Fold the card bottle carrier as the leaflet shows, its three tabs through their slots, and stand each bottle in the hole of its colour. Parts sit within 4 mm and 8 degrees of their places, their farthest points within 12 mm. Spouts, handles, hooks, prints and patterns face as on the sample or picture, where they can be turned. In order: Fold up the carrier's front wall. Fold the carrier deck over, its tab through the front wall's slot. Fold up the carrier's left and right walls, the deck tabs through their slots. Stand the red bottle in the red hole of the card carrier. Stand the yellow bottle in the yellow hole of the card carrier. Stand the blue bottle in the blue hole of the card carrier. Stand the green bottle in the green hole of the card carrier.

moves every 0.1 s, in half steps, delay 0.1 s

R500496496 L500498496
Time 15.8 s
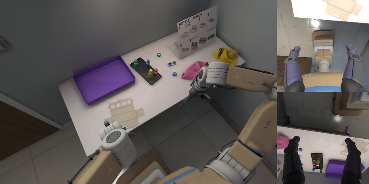C563 R576681334500600500421500439126t500426646i500574647e619596303 L484673273500600500579500561126t500575646i500426647e462594222

B503500498
B512501493
R498498499 B522502488
B530502483
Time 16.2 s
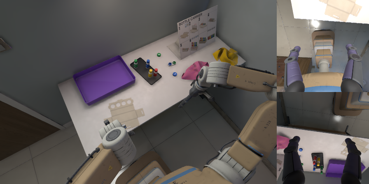C563 R576680336500600500420500440126t500426646i500574647e617596305 L483673277500600500580500560126t500575646i500426647e459594227

B533502481
B531502482
B526502486
B517501491
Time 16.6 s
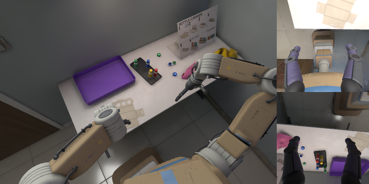C563 R574681345500600500417500445126t500426646i500574647e615596310 L478673290500600499583500555126t500575646i500426647e452594241

hold
hold
hold
hold
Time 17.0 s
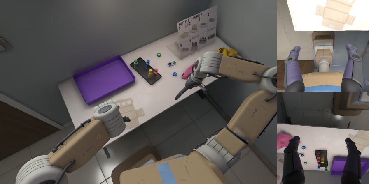C563 R574680345500600500416500445126t500426646i500574647e615596311 L478673291500600500584500555126t500575646i500426647e451594242

hold
hold
hold
hold
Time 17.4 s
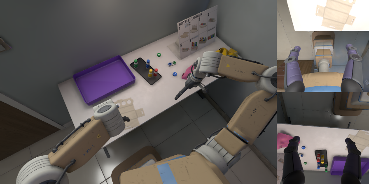C563 R574681346500600500416500445126t500426646i500574647e614596311 L477673292500600500584500555126t500575646i500426647e451594242

R500500496 L500500496
R499510497e491506500 L499512497e503516504
R499526497e490518497 L499528497e503532504
R499540497e491530500 L497542496e500544504
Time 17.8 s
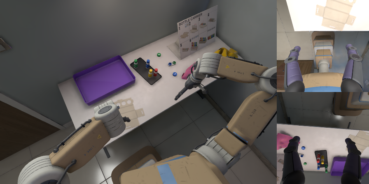C563 R574684345500600500416500445126t500426646i500574647e613598311 L477677291500600500584500555126t500575646i500426647e451597243

R499548497e492536503 L500548496e499548506
R499544497e493538501 L500546496e499546506
R500538496e495538502 L499540497e500544504
R500534496e495536502 L500536496e501540503
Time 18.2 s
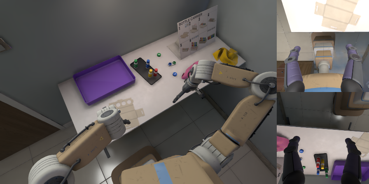C563 R574694346500600500416500445126t500426646i500574647e613606310 L477687292500600500584500555126t500575646i500426647e450607243

R500534496e493536501 L500536496e503540504
R499526497e493530496 L499524497e504536500
R499508497e494516495 L499508497e505522498
hold
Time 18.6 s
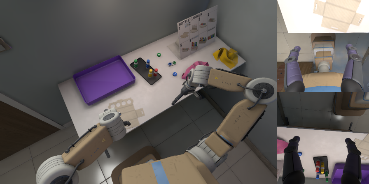C563 R574700346500600500416500445126t500426646i500574647e612612309 L477693292500600500584500555126t500575646i500426647e450613243

hold
hold
hold
hold
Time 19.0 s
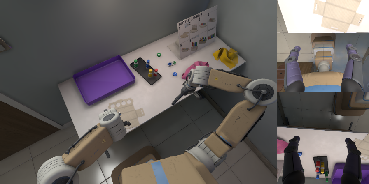C563 R574700346500600500416500445126t500426646i500574647e612612309 L477692292500600500584500555126t500575646i500426647e450613243

R501498498
R507496499501498503500
R513494502502496505500
R517494502505496509500 L500498496
R521494502505494512500
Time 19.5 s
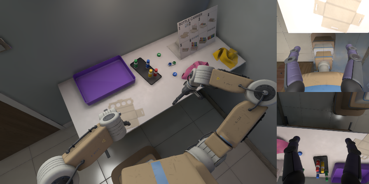C563 R576700346497600501417498444126t500426646i500574647e616613307 L477692292500600500584500555126t500575646i500426647e450613243

R525496503505490513500
R525502503506488514500
R521506502507484517500
R514512498508478520500
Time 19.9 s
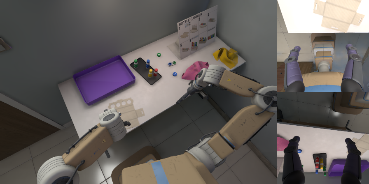C563 R581700348486599504423491437126t500426646i500574647e627621303 L477692291500600500584500555126t500575646i500426647e450613243

R504518497511474523500
R489524495510468525500
R472526493512462526500e536578500
R454528493516456526500e527586509
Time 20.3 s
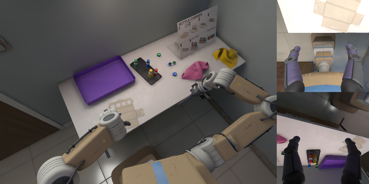C563 R580705348467594506441484421126t500426646i500574647e637635300 L478692291500600500584500555126t500575646i500426647e450613243

R436524491519450525500e513586520
R419520489522444524500e498584532
R406512487526440524500e482578542
R398502486530438521500e470568548
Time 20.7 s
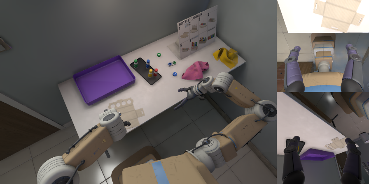C563 R567710346450587503473487405126t500426646i500574647e638649304 L477692291500600500584500555126t500575646i500426647e450613243

R391492482535434519500e456554554 Le507502504
R392484479537432516500e448538557
R393476477541432511500e438520559
R401472476545434509500e435504555
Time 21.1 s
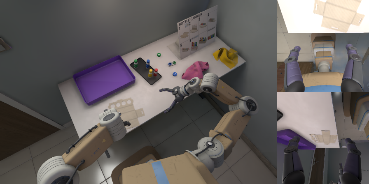C563 R541709342438579494528515405126t500426646i500574647e626662318 L477693291500600500584500555126t500575646i500426647e450613243

R411468477546436507500e436490549
R423466476545438504500e436480544
R434466476542444501500e439472534
R443468479541450498500e443462530
